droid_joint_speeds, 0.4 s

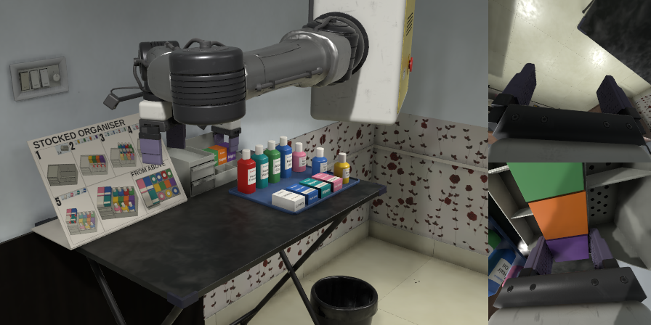R joints 65 56 -100 63 91 -56 -59, 526 -518 838, 0 0 -100, 92 -39 0, 56. L joints 98 81 -101 138 88 -87 57, 331 342 1109, 0 0 -100, 0 -100 0, 94. Torso joints 436. Base. Camera -176 1343 1467, 31 -89 -33, -95 -32 -1

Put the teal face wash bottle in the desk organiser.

[0.17, 0.12, -0.11, 0.22, -0.01, -0.06, 0.17, 0.41, 0.00, 0.00, 0.00, 0.00, 0.00, 0.00, 0.00, 0.00, -0.001, 0.000, 0.000, 0.000]
